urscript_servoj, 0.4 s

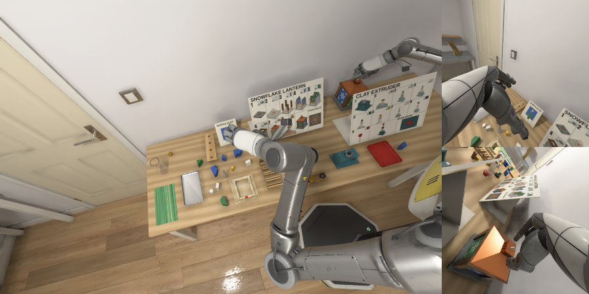R joints -5 59 2 95 83 -54 -64, 517 -580 973, 26 -16 -95, 61 79 3, 27, tips 14 20 134, 17 81 135, 6 47 80, -11 44 71. L joints 22 36 -17 138 15 -89 90, 608 223 1258, 45 -52 -72, -82 -55 -11, 104, tips 9 10 133, 25 -112 135, 7 -113 135, -11 -113 131. Torso joints 928. Base. Camera 314 504 1853, 45 -25 -86, -68 -72 -15
servoj([-0.0866, 1.0270, 0.0313, 1.6630, 1.4479, -0.9394, -1.1209]) # right
rq_move(188) # right
set_thumb([0.014, 0.020, 0.134]) # right
set_index([0.017, 0.081, 0.135]) # right
set_middle([0.006, 0.047, 0.080]) # right
set_ring([-0.011, 0.044, 0.071]) # right
servoj([0.3904, 0.6237, -0.2975, 2.4010, 0.2593, -1.5516, 1.5729]) # left
rq_move(0) # left
set_thumb([0.009, 0.010, 0.133]) # left
set_index([0.025, -0.112, 0.135]) # left
set_middle([0.007, -0.113, 0.135]) # left
set_ring([-0.011, -0.113, 0.131]) # left
set_torso([0.928])
set_base([0.000, 0.000, 0.0000])

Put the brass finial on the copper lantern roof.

servoj([-0.2240, 1.1064, 0.1120, 1.9690, 1.3083, -0.9434, -0.8060]) # right
set_thumb([0.013, 0.020, 0.134]) # right
servoj([0.3896, 0.6242, -0.2966, 2.4014, 0.2599, -1.5512, 1.5727]) # left
set_base([0.000, 0.000, 0.0003])
